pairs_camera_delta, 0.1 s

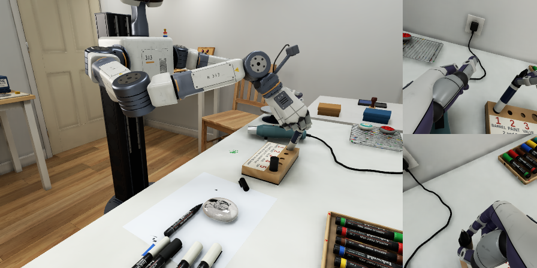R 293 -30 715, 55 48 69, 34 62 -70, 9, tips 16 29 124, 15 60 125, 6 45 63, -10 43 56, -22 42 51. L 282 -76 860, -15 87 -48, -98 -7 19, 0, tips 64 -96 80, 23 -80 105, 5 -84 111, -13 -78 106, -32 -68 91. Base. Camera 350, 0 -94 -35

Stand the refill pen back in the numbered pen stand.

R: position x=-4 y=-6 z=+9 rotation rx=-6.0 ry=+0.9 rz=-2.4 grip=-9 thumb thumb_x=+1 thumb_y=+19 thumb_z=-6 index index_x=+3 index_y=-18 index_z=-7 middle middle_x=+0 middle_y=+0 middle_z=+0 ring ring_x=+0 ring_y=-1 ring_z=+0 little little_x=+0 little_y=+0 little_z=+0 | L: position x=+0 y=+0 z=+0 grip=+1 thumb thumb_x=+0 thumb_y=+0 thumb_z=+0 index index_x=+0 index_y=+0 index_z=+0 middle middle_x=+0 middle_y=+0 middle_z=+0 ring ring_x=+0 ring_y=+0 ring_z=+0 little little_x=+0 little_y=+0 little_z=+0
